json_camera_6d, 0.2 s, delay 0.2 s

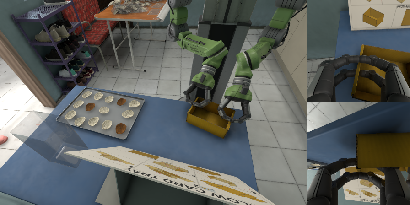R 172 17 664, -37 93 7, 84 37 -41, 2, tips 18 -9 129, 18 9 130, -18 5 129, -18 -6 129. L 301 80 597, -26 97 1, -92 -25 29, 0, tips 19 6 128, 18 -4 128, -18 -11 129, -18 8 128. Base. Camera 555, -5 -68 -73
{"right": {"position": [0.172, 0.017, 0.664], "rotation": [0.402, 0.096, 0.911, 0.837, 0.366, -0.408], "gripper": 0.002, "thumb": [0.018, -0.009, 0.129], "index": [0.018, 0.009, 0.130], "middle": [-0.018, 0.005, 0.129], "ring": [-0.018, -0.006, 0.129]}, "left": {"position": [0.301, 0.080, 0.597], "rotation": [-0.287, -0.065, -0.956, -0.922, -0.250, 0.294], "gripper": 0.000, "thumb": [0.019, 0.006, 0.128], "index": [0.018, -0.004, 0.128], "middle": [-0.018, -0.011, 0.129], "ring": [-0.018, 0.008, 0.128]}, "base": [0.000, 0.000, 0.000]}

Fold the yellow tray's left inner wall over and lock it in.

{"right": {"position": [0.171, 0.021, 0.672], "rotation": [0.399, 0.087, 0.913, 0.837, 0.372, -0.401], "gripper": 0.000, "thumb": [0.019, -0.002, 0.125], "index": [0.018, -0.004, 0.122], "middle": [-0.018, -0.007, 0.122], "ring": [-0.018, 0.006, 0.122]}, "left": {"position": [0.304, 0.089, 0.608], "rotation": [-0.285, -0.044, -0.958, -0.926, -0.245, 0.287], "gripper": 0.000, "thumb": [0.019, 0.001, 0.126], "index": [0.018, 0.005, 0.123], "middle": [-0.018, 0.003, 0.123], "ring": [-0.018, -0.001, 0.124]}, "base": [0.000, 0.000, 0.000]}
